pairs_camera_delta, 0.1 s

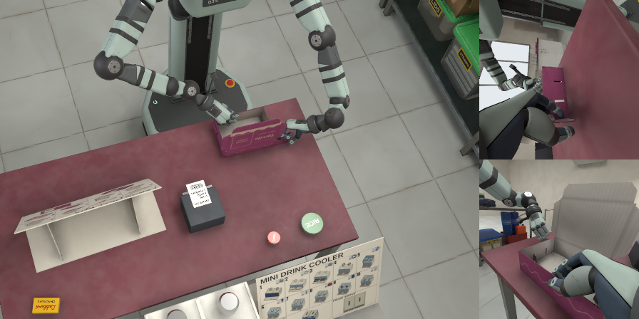R -17 -156 2115, 52 8 85, 54 74 -40, 0, tips 13 35 104, 18 44 105, 6 42 105, -10 38 102. L 160 -68 2117, -46 73 51, 84 54 -1, 12, tips 12 -22 105, 13 -57 105, 5 -37 62, -8 -34 55. Base. Camera 1876, 11 -43 -90

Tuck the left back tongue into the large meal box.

R: position x=+0 y=+0 z=+2 rotation rx=+0.2 ry=-0.3 rz=+0.0 grip=+1 thumb thumb_x=-1 thumb_y=+33 thumb_z=-20 index index_x=-2 index_y=-23 index_z=-14 middle middle_x=-2 middle_y=-6 middle_z=-4 ring ring_x=+1 ring_y=-3 ring_z=-2 | L: position x=+1 y=+1 z=+1 rotation rx=+1.7 ry=-3.0 rz=-2.2 grip=-8 thumb thumb_x=+1 thumb_y=-6 thumb_z=+0 index index_x=+0 index_y=+4 index_z=+0 middle middle_x=+0 middle_y=+0 middle_z=-1 ring ring_x=+0 ring_y=+0 ring_z=-1 | base forward=+0 left=+0 turn_left=+0.0
